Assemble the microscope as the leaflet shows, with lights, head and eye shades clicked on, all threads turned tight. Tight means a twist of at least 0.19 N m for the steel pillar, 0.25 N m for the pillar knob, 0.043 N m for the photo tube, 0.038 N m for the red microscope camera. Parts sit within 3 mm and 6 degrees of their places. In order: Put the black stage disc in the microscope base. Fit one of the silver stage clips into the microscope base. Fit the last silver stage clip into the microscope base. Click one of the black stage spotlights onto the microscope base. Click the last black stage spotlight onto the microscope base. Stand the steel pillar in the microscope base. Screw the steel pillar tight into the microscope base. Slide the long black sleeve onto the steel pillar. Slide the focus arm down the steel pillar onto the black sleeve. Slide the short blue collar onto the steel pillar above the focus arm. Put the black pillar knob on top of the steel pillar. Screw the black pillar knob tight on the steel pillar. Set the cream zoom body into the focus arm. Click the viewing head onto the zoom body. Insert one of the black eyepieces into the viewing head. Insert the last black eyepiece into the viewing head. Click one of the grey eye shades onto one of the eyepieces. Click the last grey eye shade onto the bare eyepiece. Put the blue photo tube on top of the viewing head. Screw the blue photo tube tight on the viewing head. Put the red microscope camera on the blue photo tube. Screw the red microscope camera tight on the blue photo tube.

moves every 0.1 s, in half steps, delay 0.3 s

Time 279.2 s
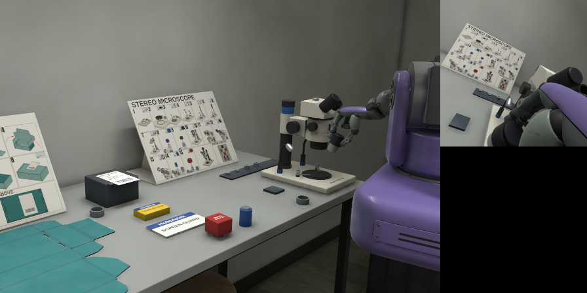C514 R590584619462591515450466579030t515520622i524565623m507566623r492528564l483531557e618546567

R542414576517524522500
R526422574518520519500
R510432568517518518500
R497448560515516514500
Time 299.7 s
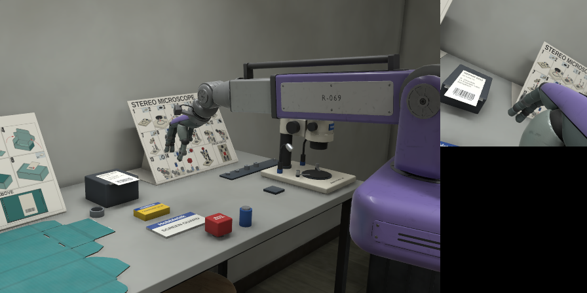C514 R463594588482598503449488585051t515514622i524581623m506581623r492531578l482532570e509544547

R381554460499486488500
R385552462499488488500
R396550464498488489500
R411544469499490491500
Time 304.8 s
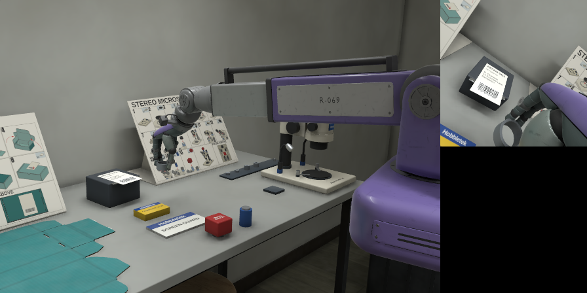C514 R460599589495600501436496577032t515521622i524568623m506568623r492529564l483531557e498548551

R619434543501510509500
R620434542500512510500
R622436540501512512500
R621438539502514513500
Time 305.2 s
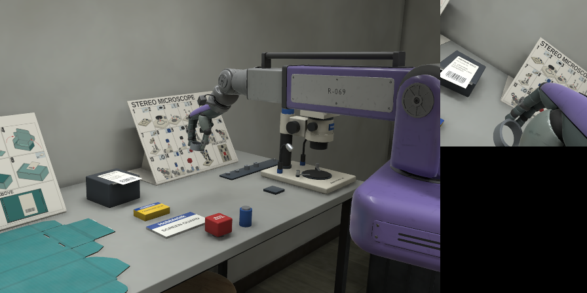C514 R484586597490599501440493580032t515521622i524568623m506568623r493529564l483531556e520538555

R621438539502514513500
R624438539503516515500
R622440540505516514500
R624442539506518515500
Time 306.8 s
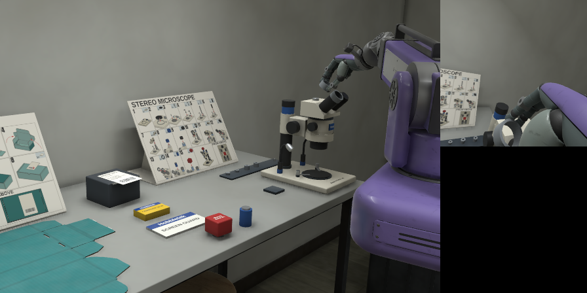C514 R583545631452583530491461592032t515521622i524568623m506568623r493529564l483531556e606518566

R563516547511512509500
R535528544507508507500
R508536540505506504500
R490538531504504502500
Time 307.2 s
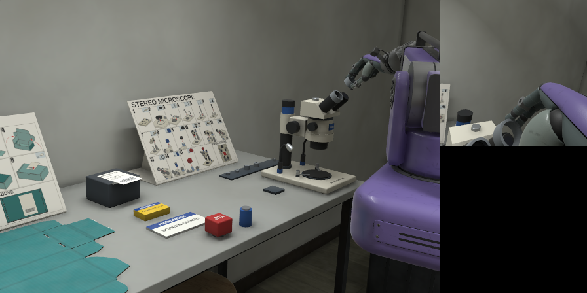C514 R603545642448574543505453588032t515521622i524568623m506568623r493529564l483531556e623523571

R484530523t503524493i499488497m499488495r499500499
R486518512t503519495i499491498m499491497
hold
Rt502519495
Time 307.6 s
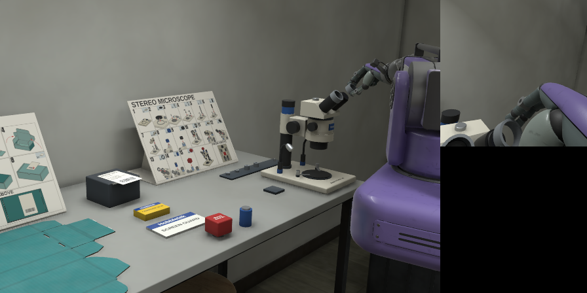C514 R605552649447571547509450586032t515521622i524568623m506568623r493529564l483531556e626530578

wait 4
R496500498
hold
hold
R499498498
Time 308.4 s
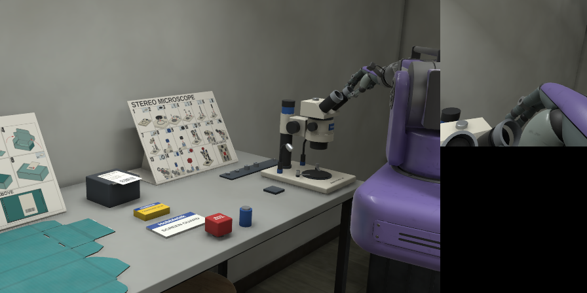C514 R604553651448571547510450586032t516521622i524568623m505568623r492529564l483531556e624533579

hold
Rt500519495
R497500499
R496502501502502499500
R494504502
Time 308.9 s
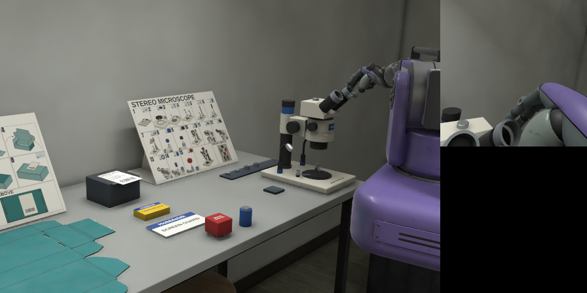C514 R604553650448571547509450586032t516521622i524568623m505568623r492529564l483531556e624533579

R495506503502502499500
R495506503
R493506505
R492506503
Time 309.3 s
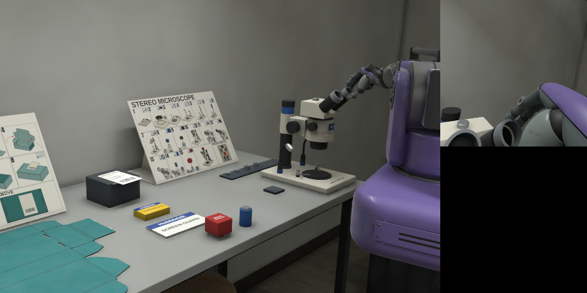C514 R603554651448571548510449586032t515521622i524568623m505569623r492529564l483531556e623533579

R493506505t502521494i499489498m500490496
R495504503t502520495i499490498
R493506505t502522494i498489498m500489496
R493508505t503525492i498487497m500488495
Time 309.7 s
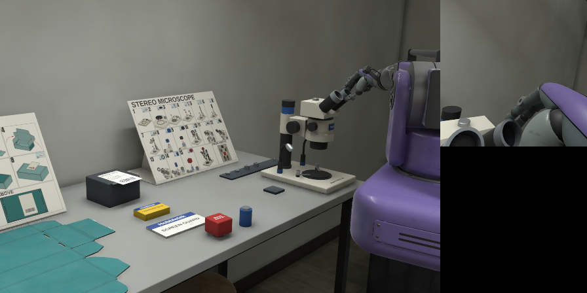C514 R602556652449571548510449586032t515521622i524568623m505569623r492529564l483531556e622535580

R492510506t503528491i498486497m500487495
R490512507
R488512508i498486496
R488514511m500486495
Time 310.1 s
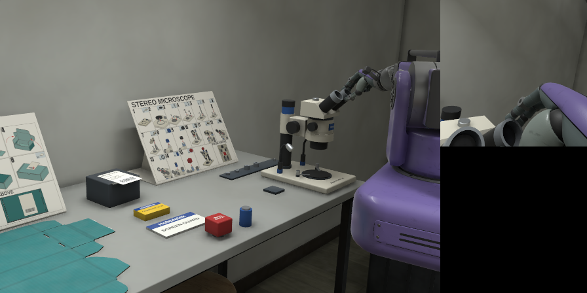C514 R602556652449571548510449585032t515521622i524568623m506568622r492529564l483531556e622535581

R486516512
R497502502500500500500
R497500499
hold
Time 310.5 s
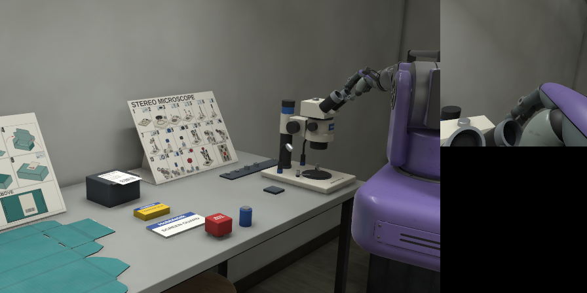C514 R602556652449571549511449585031t515522621i524568623m506569622r492529564l483531556e622536581

hold
hold
hold
R497500499
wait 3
R499498498
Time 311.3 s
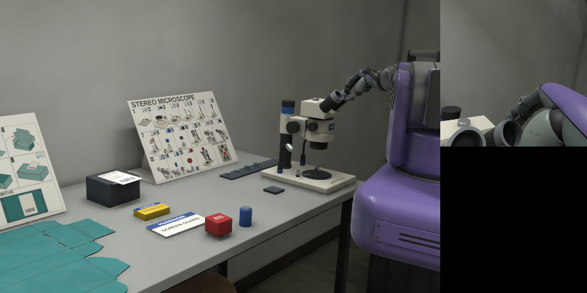C514 R602556652449571549511449585031t515522622i524568623m507569623r492529564l483531556e622535580

hold
hold
hold
hold
R496500501t502516496i499492499m499492498
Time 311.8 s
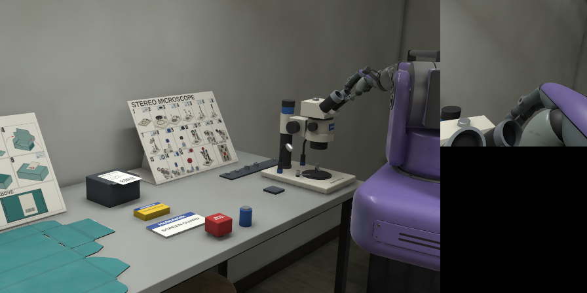C514 R602556652449571549511449585032t515522622i524568623m507569623r492529564l483531556e622535580

R496502501t500501500i500499500m500499500r500500499
R496502501t500499500i500501500m500501500r500500499
Rr499500500
Rt500499500r499500500
Ri500501500m500501500r500500499
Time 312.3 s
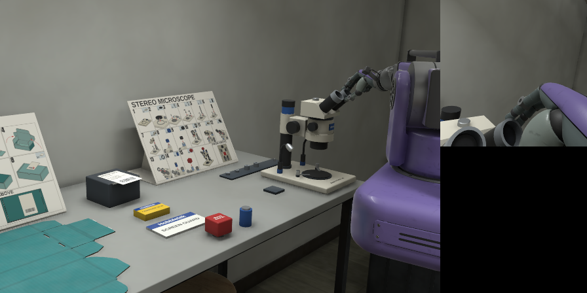C514 R602556652449571549511449585034t514520622i524569623m506570623r492529564l483531556e622535580

Rt500496500i500504500m500504500r500500499
Rt500493500i500510500m500510500r500501505l500499505
Rt501495500r500501506l500499507
Rt501498500m500505500l500500506
Rr500500506l500502509
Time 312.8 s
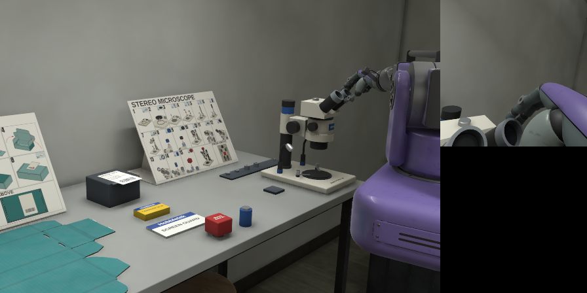C514 R602556652449571549511449585038t514518622i524572623m507572623r492529564l483531557e622536580

Rt500501500r499500505
Rr499500504
R504492495r499501503
R511482488r500501502l500501502
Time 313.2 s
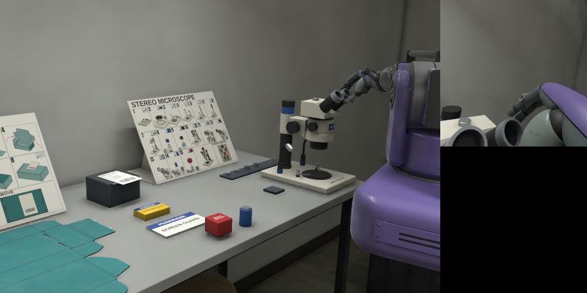C514 R601556652449571549511449585051t515514622i524580623m507581623r492530572l482531564e622536581

R510472479497500499500
R500466468495498496500l501500501
R477462460493496493500l501500501
R451458449489494491500
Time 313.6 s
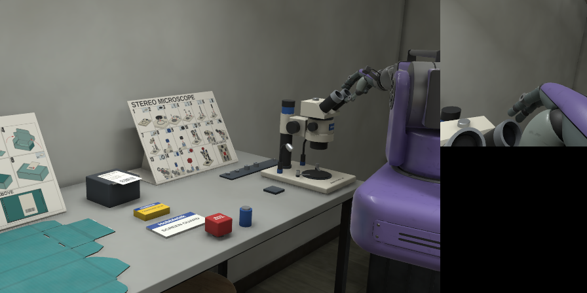C514 R602555652449571549511449585050t515515622i524580623m507581623r491531577l481532569e622535580

R423458441484492487500
R405456434482488484500
R396456433482486481500
R395458434484486480500
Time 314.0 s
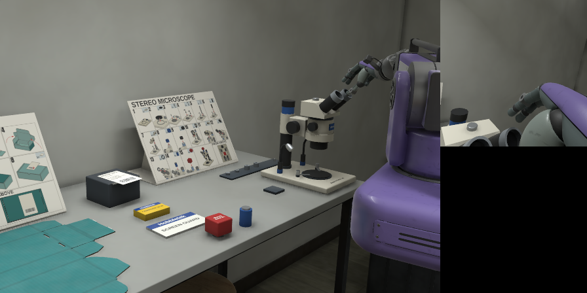C514 R599548644450575544507453588050t515515622i524580623m507581623r491531578l482532570e619526574

R397462437485486481500
R404468444486488483500
R414472452487488485500
R427476460490488485500
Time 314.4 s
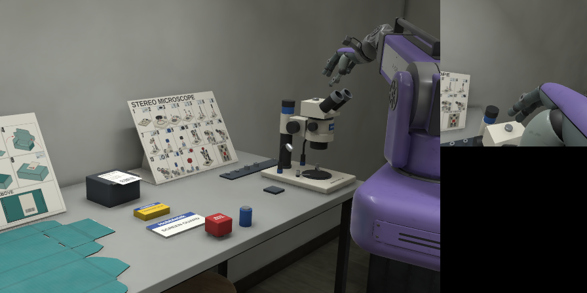C514 R579540630458585531494464593050t515515622i524580623m507581623r491531578l482532570e603513565

R443482466492490488500
R456486474494494492500
R473490485497496495500
R488494493
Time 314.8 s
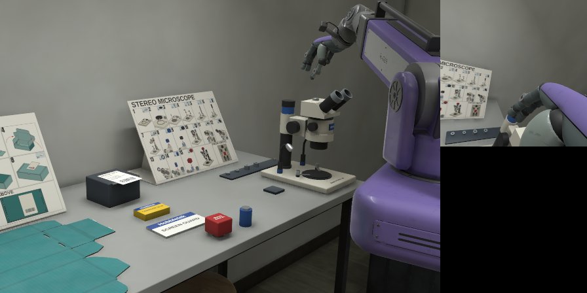C514 R563535620466592520483473595050t515515622i524580623m507581623r491531578l482532570e588503560

hold
hold
hold
hold
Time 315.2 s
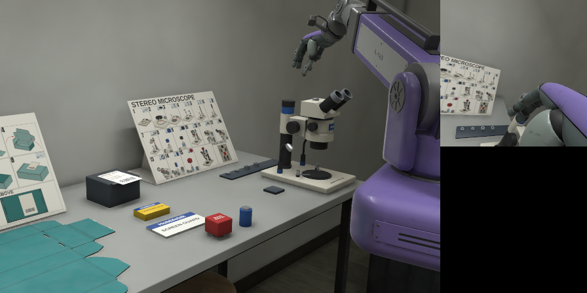C514 R556533617470594517480476595050t515515622i524580623m507581623r492531578l482532570e583500559

hold
R500500500
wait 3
B499498500
B495491500
B490481500
R506500501 B485471500
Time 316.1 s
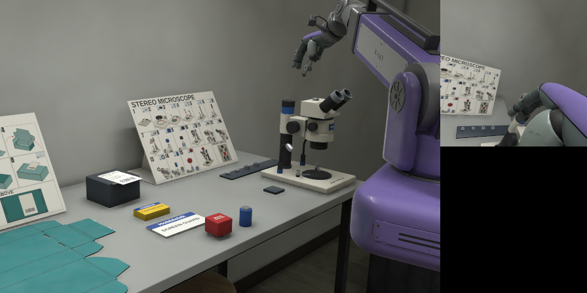C514 R556533617470594517479477595050t515515622i524580623m507581623r492531578l482532570e583500559

R507500503498500501500 B481463501
B477455501
B474450500
B473447500
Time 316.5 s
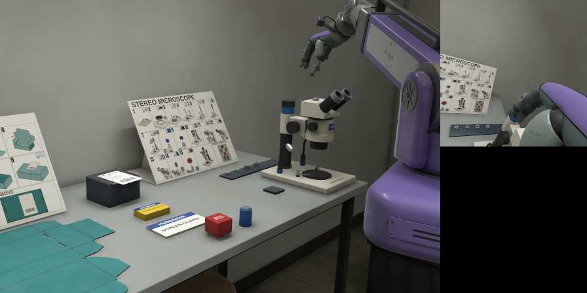C514 R565533621470594517479476595050t515515622i524580623m507581623r492531578l482532570e590500563

B472446501
B473448501
B474451500
B477455500
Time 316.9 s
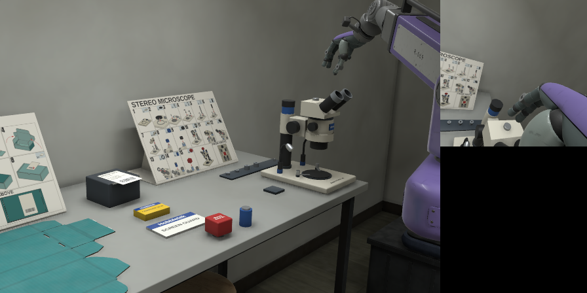C514 R585533634470594516479477595050t515515622i524580623m507581623r491531578l482532570e609500574

B480462500
B485471500
B490481500
B495491500
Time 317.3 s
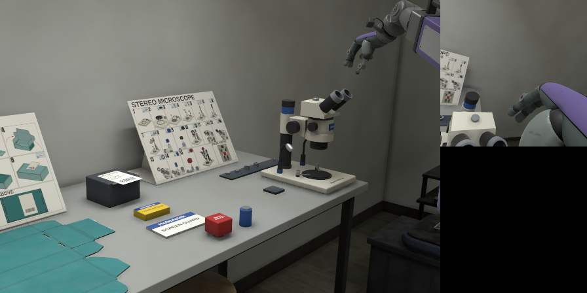C514 R605533645469594516479477595050t515515622i524580623m507581623r492531578l482532570e629500586

hold
hold
hold
hold
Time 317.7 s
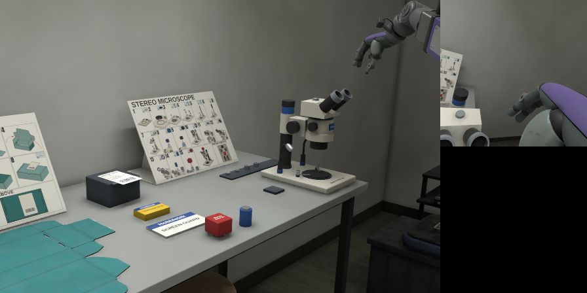C514 R611533649469594516479477595050t515515622i524580623m507581623r491531578l482532570e638500591

hold
hold
R480500492499498498500t500502500i500498500m500497500
R457502486497496495500t500506499i499496500m500496499r500500499l501500500
R429506473497496492500t500501500i500498500m500499500r500501500
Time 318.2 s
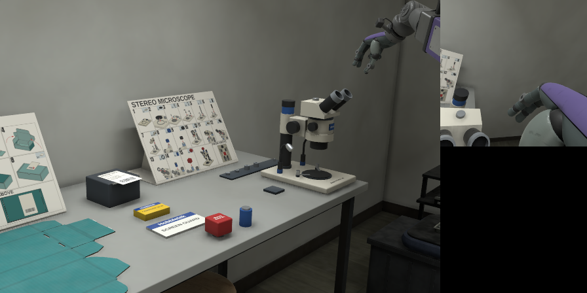C514 R611533649470594516479477595050t515515622i524580623m507581623r491531578l482532570e638500591

R409510465496494491500t500502500i500498500m500498500
R393520452495492489500t501510499i500494500m500494499r500499497l501500498
R381528443492490488500t500498500i500501500m499500500r500499500l500500501
R383538434492492488500t500497500m500502500
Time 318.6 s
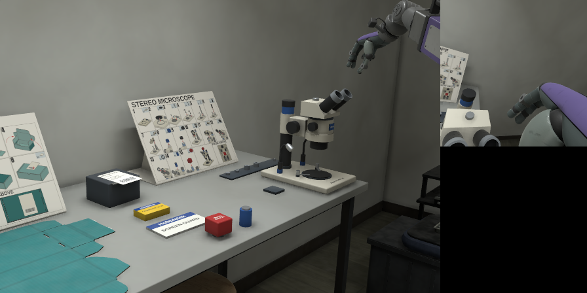C514 R604534646472595514477479595044t515518621i524577623m507578622r492531578l482532570e631500590

R387544429494492487500r500500501
R394550425495492489500
R399556421496492491500
R405560420496492491500
